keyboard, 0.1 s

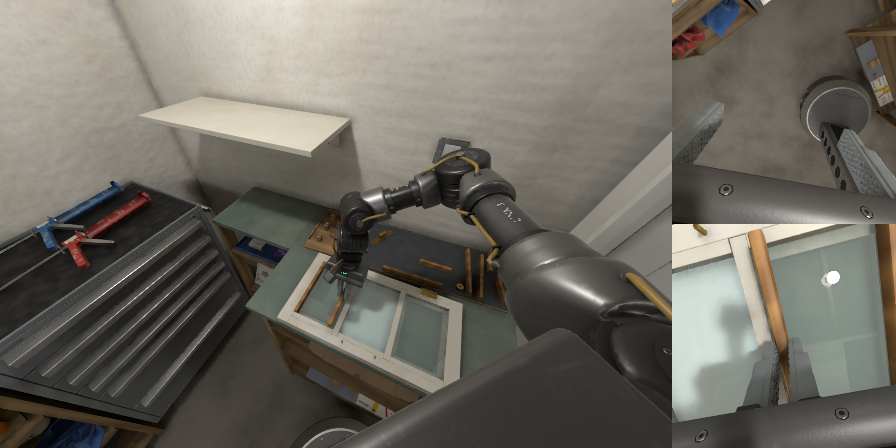R 23 621 357, -9 98 -18, -91 0 41, 11. L -591 321 37, 0 100 0, 93 0 36, 110. Base. Head -21 43. Camera 679, 0 68 73, 100 0 0

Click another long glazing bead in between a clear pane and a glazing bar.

R> d1 f2 x11
